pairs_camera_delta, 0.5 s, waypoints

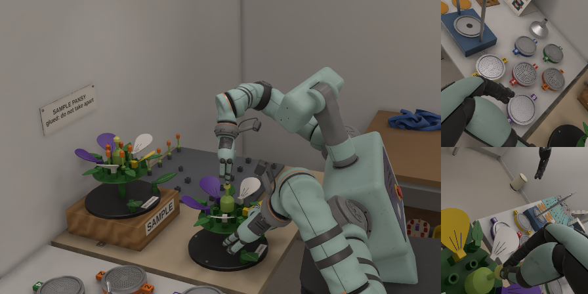R 18 88 1544, -1 93 36, -18 35 -92, 0, tips 12 33 104, 14 42 105, 5 37 58. L 46 163 1210, -15 9 98, 62 -77 17, 81, tips 13 10 103, 18 -89 104, 3 -89 105. Base. Camera 1680, -3 -91 -41

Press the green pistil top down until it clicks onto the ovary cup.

R: position x=-2 y=+2 z=+3 rotation rx=+0.5 ry=+0.1 rz=-0.5 thumb thumb_x=+1 thumb_y=+7 thumb_z=-2 index index_x=+1 index_y=-6 index_z=-2 middle middle_x=+0 middle_y=+0 middle_z=+0 | L: position x=-2 y=+0 z=+1 rotation rx=-0.1 ry=+0.0 rz=-0.1 | base forward=+0 left=+0 turn_left=+0.0
